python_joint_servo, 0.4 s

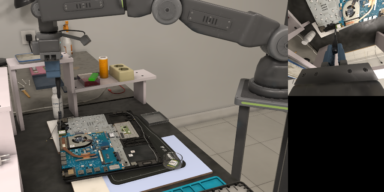R joints -22 69 26 0 85 -12, 603 191 214, 0 0 -100, -55 83 0, 13. Camera 42 901 477, 34 -87 -36, -93 -36 0
arm.servo_j([-0.383, 1.205, 0.457, 0.004, 1.478, -0.204])
arm.gripper.move(0.013)

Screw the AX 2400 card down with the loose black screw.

arm.servo_j([-0.391, 1.171, 0.521, -0.001, 1.448, -1.086])
arm.gripper.move(0.007)
